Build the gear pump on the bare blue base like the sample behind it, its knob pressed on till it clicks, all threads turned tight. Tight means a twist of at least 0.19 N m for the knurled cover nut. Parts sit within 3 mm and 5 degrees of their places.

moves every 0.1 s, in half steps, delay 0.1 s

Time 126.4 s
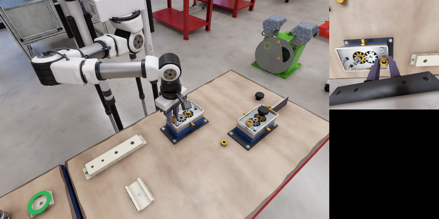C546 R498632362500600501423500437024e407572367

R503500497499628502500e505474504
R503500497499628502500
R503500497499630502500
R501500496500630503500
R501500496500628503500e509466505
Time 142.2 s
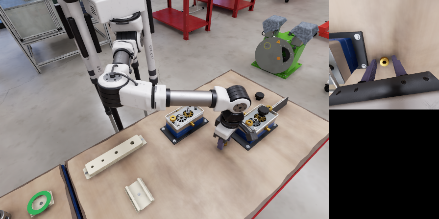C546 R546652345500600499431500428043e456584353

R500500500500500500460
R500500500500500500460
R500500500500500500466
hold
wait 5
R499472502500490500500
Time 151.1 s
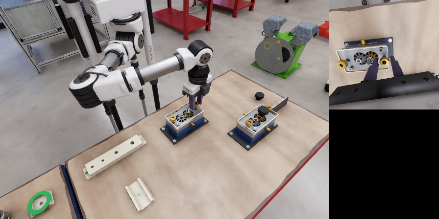C546 R522631378500600500565500576034e435586354

R500500500501388498466
R500500500500428500500
R500500500500470500500
hold
hold
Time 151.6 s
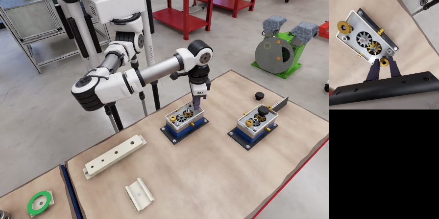C546 R522631379500600500494500600024e436588354

hold
R500500497500510500500
R500500497500550500500
R500500497500594500500e494492500
R500500497499622502500
R500500497499630502500
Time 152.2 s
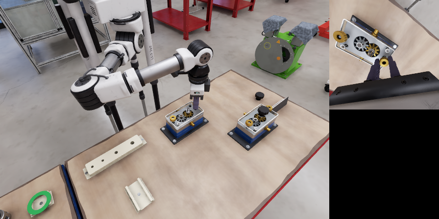C546 R522631378500600500525500597024e435587354

R500500497499632502500
R500500497499632502500e502486501
R500500497499630502500
R500500497499630502500
R500500497499632502500
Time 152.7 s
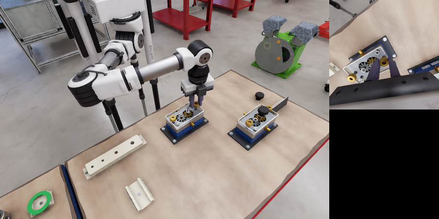C546 R522631378500600500598500521024e434584355

R500500497499632502500
R500500497499632502500
R500500497500632503500e503476503
R500500497500632503500
R500500497500632503500
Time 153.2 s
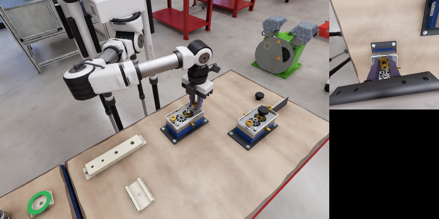C546 R522631378501600500561499421024e434578355

R500500497499632502500e497476503
R500500497499632502500
R500500497499632502500
R500500497499632502500
R500500497499632502500
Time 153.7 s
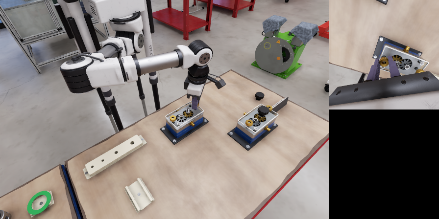C546 R522632379500600500455500411024e434571356

R500500497499632502500
R500500497499632502500e502470507
R500500497499632502500
R500502497499632502500
R500502497500630503500
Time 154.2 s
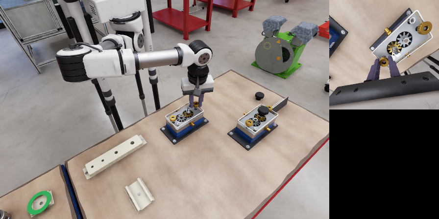C546 R522632379501600500400501502024e433564358

R500502497500630503500
R500502497500620503510
R500500497499580502500
Re503494503
hold
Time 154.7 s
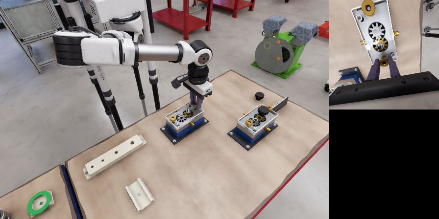C546 R522632378501600499446501584026e434554361

R500500500502502501500
hold
hold
R500502500500452500500
R500502500500404500500
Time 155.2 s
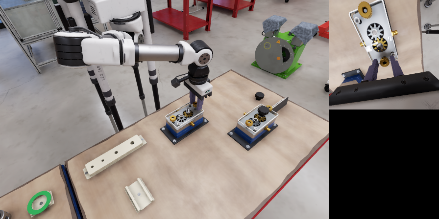C546 R522632378500600500449500586034e435555361

R500500500501376498500
R500500500501372498500
R500500500500370500500
R500500500498370499500
R500500500501372498500
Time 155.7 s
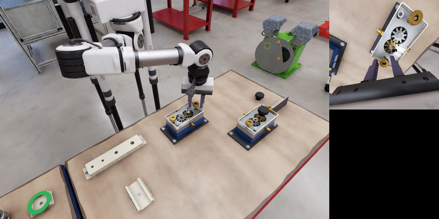C546 R522632378500600500400500506034e434563358

R500500500501372498500e499538492
R500500500500372500500
R500500500498370499500
R500500500500370500500
R500500500500372500500
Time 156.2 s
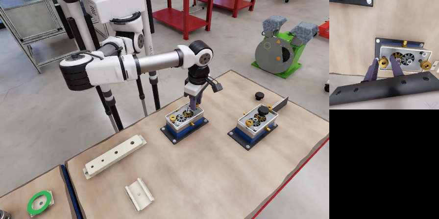C546 R522632378500600499452500413034e434571356

R500500500500372500500
R500500500501372498500
R500500500501370498500
R500500500500370500500e504532495
R500500500500372500500
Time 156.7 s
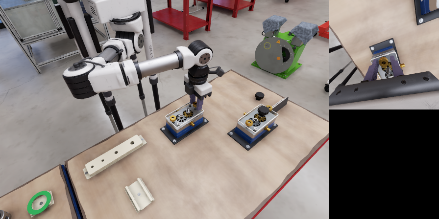C546 R522632378500600500558500418034e434577355

R500500500500372500500
R500500500500372500500
R500500500500370500500
R500500500500370500500
R500500500500370500500
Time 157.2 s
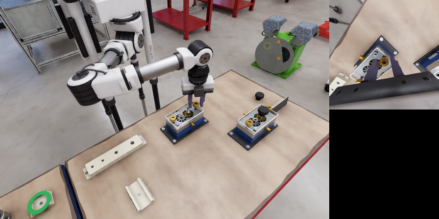C546 R522632378500600499599500516034e435583355

R502502501500372500500
R500500500500372500500
R500500500500374500500
R500500500500382500466
R500500500500422500500
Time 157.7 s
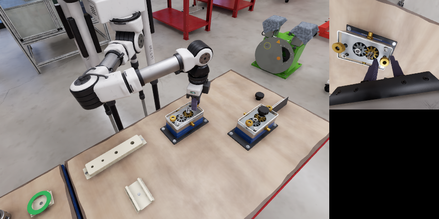C546 R522632378500600499529501596034e435587354

R500500500
hold
hold
R500500497500500500500
R500500497500508500500
